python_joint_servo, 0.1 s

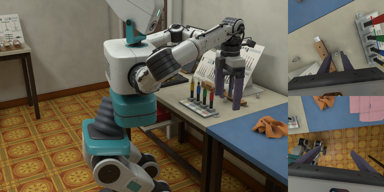R joints 13 118 12 111 126 -102 25, 306 -405 243, 0 0 -100, 0 -100 0, 128. L joints 103 10 -109 65 -71 81 -40, 555 58 43, 0 0 -100, -100 1 0, 38. Torso joints 194. Base. Camera -241 -1393 718, 22 90 -39, 97 -24 -2
right.servo_j([0.233, 2.065, 0.202, 1.945, 2.199, -1.773, 0.431])
right.gripper.move(0.128)
left.servo_j([1.801, 0.175, -1.903, 1.126, -1.239, 1.413, -0.694])
left.gripper.move(0.038)
torso.move(0.194)
base.move(0.000, 0.000, 0.000)

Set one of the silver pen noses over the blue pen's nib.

left.servo_j([1.772, 0.176, -1.914, 1.134, -1.258, 1.382, -0.686])
left.gripper.move(0.029)
